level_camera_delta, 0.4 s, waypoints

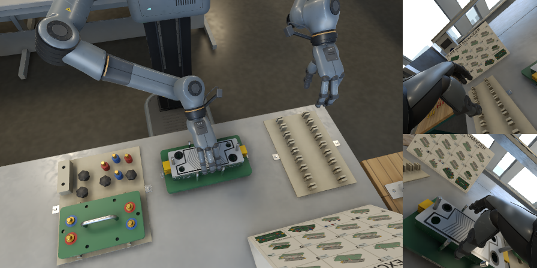R 39 726 365, 11 99 -13, 26 -16 -95, 96, tips 16 -13 122, 29 106 124, 6 107 125, -18 107 121. L 342 562 482, 4 98 -17, -24 18 95, 67, tips 16 -5 124, 27 -88 125, 6 -88 125, -13 -40 67. Base. Camera 803, 1 86 52, 100 -2 0

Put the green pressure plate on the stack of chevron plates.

R465449475502500502486t500511502i499488501m500488500r501487500 L500500500500500500501t500500500i500500500m500500500r500500500 B500500500
